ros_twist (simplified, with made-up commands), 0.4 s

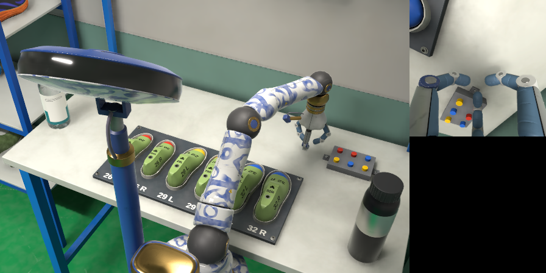R 620 -123 63, -1 0 -100, 100 -1 -1, 30, tips 0 -23 133, 20 11 133, -20 11 132. Base. Camera -655 -318 1156, 69 32 -65, 42 -91 1

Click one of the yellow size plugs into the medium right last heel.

twist: {linear: {x: 0.000, y: -0.001, z: 0.000}, angular: {x: 0.00, y: 0.00, z: 0.00}}
gripper: {position: 0.030}
thumb: {thumb_x: 0.000, thumb_y: 0.000, thumb_z: 0.000}
index: {index_x: 0.000, index_y: 0.000, index_z: 0.000}
middle: {middle_x: 0.000, middle_y: 0.000, middle_z: 0.000}
cmd_vel: {linear: {x: -0.001, y: -0.208}, angular: {z: 0.000}}
